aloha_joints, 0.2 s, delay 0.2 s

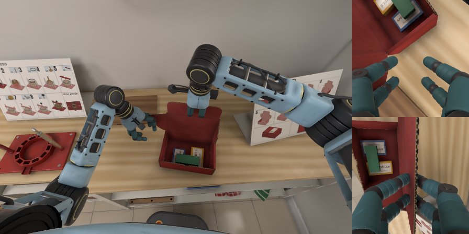R joints 75 21 -76 100 66 -98 77, 476 -28 259, 21 -1 -98, 98 -5 21, 0, tips 19 -6 130, 19 6 130, -19 6 131, -19 -6 130. L joints 12 15 -9 109 40 -108 -18, 436 158 144, 4 -37 -93, -75 61 -27, 37, tips 18 26 131, 19 -26 131, -19 -26 131, -19 26 131. Torso joints 798. Base. Head 6 54. Camera 126 8 689, 58 6 -81, 10 -99 0
[0.203, 0.266, -0.158, 1.910, 0.701, -1.889, -0.309, 0.33, 0.018, 0.026, 0.131, 0.019, -0.026, 0.131, -0.019, -0.026, 0.131, -0.019, 0.026, 0.131, 1.315, 0.371, -1.327, 1.748, 1.148, -1.714, 1.344, 0.00, 0.019, -0.006, 0.130, 0.019, 0.006, 0.130, -0.019, 0.006, 0.131, -0.019, -0.006, 0.130, 0.798, 0.000, 0.000, 0.000, 0.102, 0.940]

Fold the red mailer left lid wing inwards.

[0.145, 0.363, -0.058, 1.938, 0.875, -1.761, -0.005, 0.33, 0.018, 0.027, 0.131, 0.019, -0.027, 0.131, -0.019, -0.026, 0.131, -0.019, 0.027, 0.131, 1.315, 0.371, -1.326, 1.749, 1.147, -1.713, 1.346, 0.00, 0.019, 0.018, 0.114, 0.019, -0.029, 0.102, -0.019, -0.032, 0.100, -0.019, 0.029, 0.103, 0.797, 0.000, 0.000, 0.000, 0.102, 0.940]
